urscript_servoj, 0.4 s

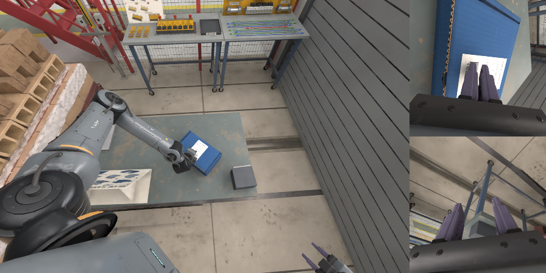R joints 81 81 -123 109 -26 -2 23, 390 -377 149, 29 34 -90, -96 10 -27, 50. L joints 62 54 -118 112 -23 -69 38, 401 310 94, 55 29 -79, 81 4 58, 8. Torso joints 628. Base. Head 41 62. Camera 208 43 892, 35 31 -88, 66 -75 0
servoj([1.4122, 1.4079, -2.1546, 1.9063, -0.4537, -0.0361, 0.4024]) # right
rq_move(120) # right
servoj([1.0759, 0.9385, -2.0631, 1.9626, -0.3964, -1.2087, 0.6664]) # left
rq_move(234) # left
set_torso([0.628])
set_base([0.000, 0.000, 0.0000])
set_head([0.7201, 1.0811])

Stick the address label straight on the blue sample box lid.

servoj([1.4140, 1.4093, -2.1537, 1.9061, -0.4567, -0.0348, 0.4019]) # right
servoj([1.0449, 0.9587, -1.9239, 1.9504, -0.5355, -1.1708, 0.6932]) # left
rq_move(230) # left
set_base([0.000, 0.000, 0.0001])
